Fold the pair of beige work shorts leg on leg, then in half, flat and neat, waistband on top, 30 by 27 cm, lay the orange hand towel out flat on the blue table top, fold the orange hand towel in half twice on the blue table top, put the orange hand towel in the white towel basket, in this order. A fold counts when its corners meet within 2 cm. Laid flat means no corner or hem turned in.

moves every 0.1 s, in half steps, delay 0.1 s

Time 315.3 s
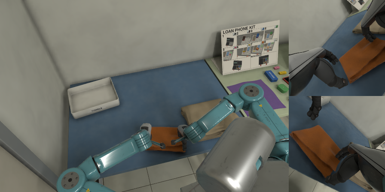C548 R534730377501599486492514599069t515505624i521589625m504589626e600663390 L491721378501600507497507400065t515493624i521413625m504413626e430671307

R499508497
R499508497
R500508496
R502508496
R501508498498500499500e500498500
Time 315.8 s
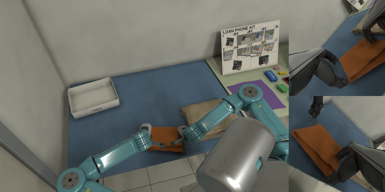C548 R534732376501599485492515599069t515505624i521589625m504589626e600664390 L491721378501600507497507400065t515493624i521413625m504413626e430671307

R501508498
R499508497
R499508497499500502500
R501506498
R501506498498500499500
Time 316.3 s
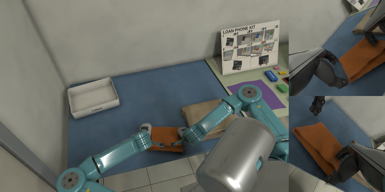C548 R534734375501599484492516598069t515505624i521589625m504589626e600665389 L491721378501600507497507400065t515493624i521413625m504413626e430671307

R499506497
hold
hold
hold
R500502504t500505500i500494500m500494500 L500504504499502502500
R500502509t500511500i500488500m500489500 L501508507
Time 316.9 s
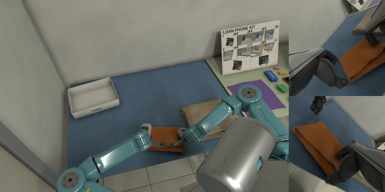C548 R534735375502599483492517598067t515506625i521588625m504588625e599665389 L491721378500600507497507400065t515493624i521413625m504413626e430671307

R499502511500502500500t500504500i500497500m500499500 L503510508498504499500
R499502513t501517498i500490499m500495499 L503510508
R499502513502502501500t500502500i500496500m500496500 L502512510500504500500
R500502515502502501500i500499500m500498500 L503514512500506500500
R498502514502504501500t500511498i500491499m500495499 L505516513497506501500
